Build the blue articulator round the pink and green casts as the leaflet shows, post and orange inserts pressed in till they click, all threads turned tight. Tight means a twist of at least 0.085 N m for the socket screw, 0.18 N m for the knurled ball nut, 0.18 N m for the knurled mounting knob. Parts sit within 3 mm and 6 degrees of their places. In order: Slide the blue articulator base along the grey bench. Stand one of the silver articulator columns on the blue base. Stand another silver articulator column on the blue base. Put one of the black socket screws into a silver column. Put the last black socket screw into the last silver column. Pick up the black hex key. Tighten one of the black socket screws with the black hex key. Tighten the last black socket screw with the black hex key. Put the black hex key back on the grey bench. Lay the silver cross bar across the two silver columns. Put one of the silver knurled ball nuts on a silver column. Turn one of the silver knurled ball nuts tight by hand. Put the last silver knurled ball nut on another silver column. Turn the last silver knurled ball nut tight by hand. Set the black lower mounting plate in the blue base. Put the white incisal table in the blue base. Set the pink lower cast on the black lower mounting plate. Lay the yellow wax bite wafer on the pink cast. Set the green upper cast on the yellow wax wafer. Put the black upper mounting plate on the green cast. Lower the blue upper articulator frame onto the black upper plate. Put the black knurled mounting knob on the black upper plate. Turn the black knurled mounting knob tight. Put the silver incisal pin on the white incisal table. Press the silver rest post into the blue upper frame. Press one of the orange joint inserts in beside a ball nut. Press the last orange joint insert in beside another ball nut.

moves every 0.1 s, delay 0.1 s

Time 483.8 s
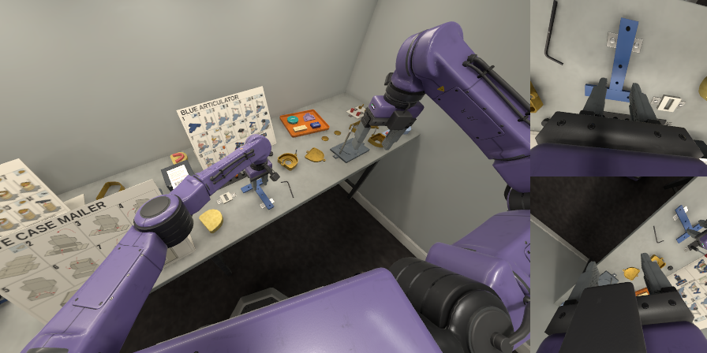C551 R572582344500600500400500501073e622563287 L493653360500600500415500447039e447588291 E484552

hold
L500509501
L499518502
L499527502
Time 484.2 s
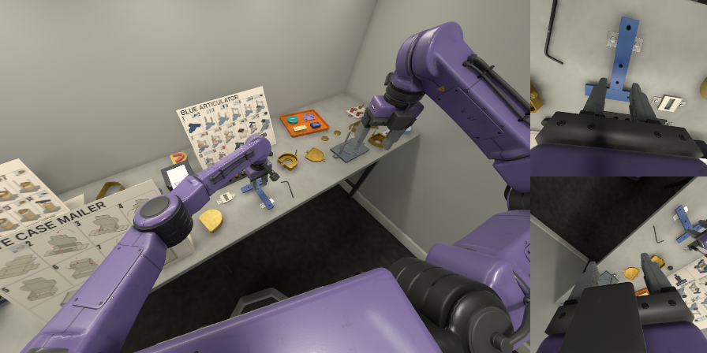C551 R572582344500600500400500501073e622563286 L493653360500600500415500447039e446588291 E484552

L500528502
L500525502
L500520501
hold
